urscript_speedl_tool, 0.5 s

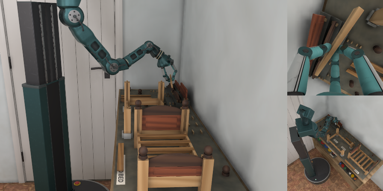R 170 399 1615, 31 95 0, -95 31 7, 5, tips 0 -18 153, 6 3 152, -6 4 152. Base. Camera 580, 1 30 95, 100 -2 0

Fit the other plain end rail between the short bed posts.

speedl(in_tool([0.251, -0.023, -0.049, -0.07, 0.17, 0.74]), a=5)
rq_move(254)
set_thumb([0.000, 0.000, 0.000])
set_index([0.000, 0.000, 0.000])
set_middle([0.000, 0.000, 0.000])
set_base([0.000, 0.000, 0.000])
